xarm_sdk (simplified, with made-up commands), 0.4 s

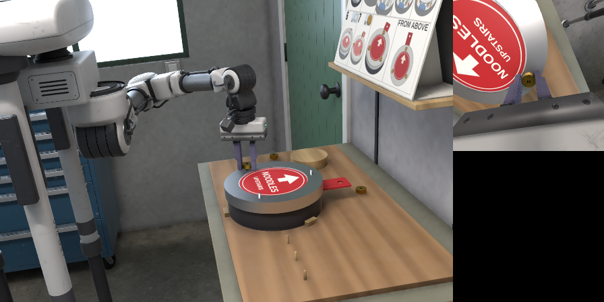R 566 86 102, 0 -2 -100, -93 36 -1, 25. Base. Camera 426 -1020 564, 8 93 -35, 99 -12 -10
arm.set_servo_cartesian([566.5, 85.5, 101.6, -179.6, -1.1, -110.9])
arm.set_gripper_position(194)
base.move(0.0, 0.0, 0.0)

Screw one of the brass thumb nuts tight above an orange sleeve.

arm.set_servo_cartesian([565.5, 86.8, 100.5, -179.8, -0.9, -163.0])
arm.set_gripper_position(6)
base.move(0.0, -0.1, 0.0)
